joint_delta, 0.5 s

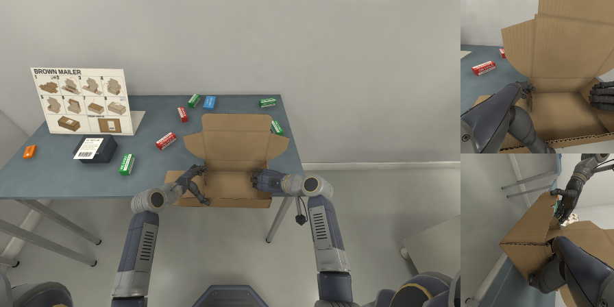R joints 31 7 -27 90 47 -65 -113, 512 -129 38, 64 0 -77, 3 100 2, 29, tips 15 25 124, 21 71 125, 4 68 125, -12 67 122, -28 69 109. L joints 6 -2 -5 98 34 -53 12, 480 86 63, 11 -66 -74, -99 -15 -1, 96, tips 15 21 118, 25 -116 118, 2 -121 116, -12 -113 118, -28 -110 98. Torso joints 634. Base. Head 0 50. Camera 108 -1 691, 64 0 -77, 0 -100 0

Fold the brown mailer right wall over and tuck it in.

R515477511489533530413471t503533489i499478495m500487497r500494500l500494500 L499504499491500493503499t500502499i496499500m502504502r500500500l500499500
